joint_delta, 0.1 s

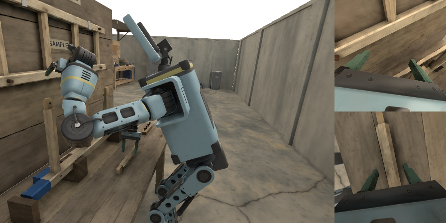R joints 80 27 -92 123 51 -72 6, 301 5 58, 0 35 -94, 100 1 0, 67. L joints 93 45 -26 122 -119 87 8, 551 218 506, 80 -37 -46, -55 -77 -33, 110. Torso joints 411. Base. Camera -83 1005 620, 16 -95 -27, -98 -18 6

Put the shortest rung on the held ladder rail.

R487484490473480509496500 B500500500
